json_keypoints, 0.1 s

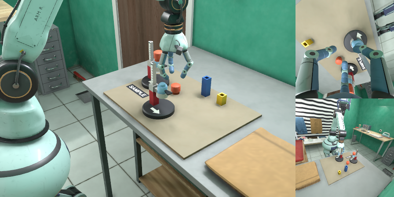R 427 -197 166, -3 -4 -100, -37 93 -3, 49, tips 0 -33 147, 28 16 146, -28 16 146. Base. Camera -312 -800 639, 61 61 -52, 69 -72 -3
{"arm": {"points": [430.2, -192.2, 286.0, 439.8, -229.1, 167.1, 414.5, -164.8, 165.1], "thumb": [0.0, -32.7, 146.6], "index": [28.2, 16.5, 146.3], "middle": [-27.9, 16.3, 146.2]}, "base": [0.0, 0.0, 0.000]}

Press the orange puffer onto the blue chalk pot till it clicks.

{"arm": {"points": [462.9, -197.0, 271.6, 486.1, -227.9, 151.9, 459.8, -157.2, 152.4], "thumb": [0.0, -35.6, 146.6], "index": [31.3, 18.0, 146.3], "middle": [-31.0, 17.8, 146.2]}}
